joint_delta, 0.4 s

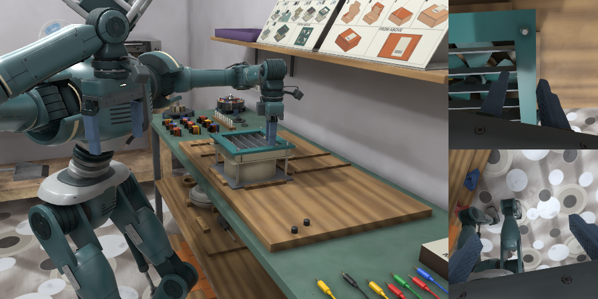R joints 113 68 -75 126 -60 113 -114, 300 -268 1100, 0 0 -100, 0 -100 0, 110. L joints 83 59 -72 112 -89 103 84, 419 267 967, 0 0 -100, 53 -85 0, 35. Torso joints 350. Base. Camera 814 -831 1333, -43 84 -33, 89 45 1

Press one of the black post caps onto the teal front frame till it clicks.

L499318472345445483433500 B500500500
